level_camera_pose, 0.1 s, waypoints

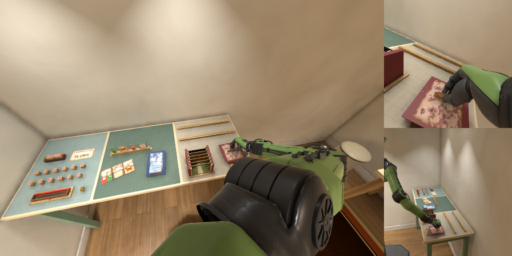R 264 758 477, -25 97 6, -21 -11 97, 0, tips 15 40 125, 24 55 125, 6 55 125, -10 41 57. Base. Head -43 49. Camera 811, 0 76 66, 100 0 0
R566689369475597506479489597000t500500500i500500500m500500500r500500500 B500500500 E500500

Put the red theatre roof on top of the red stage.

R552675376475597507480488597000t502517493i498492497m499492496r500501499 E501500
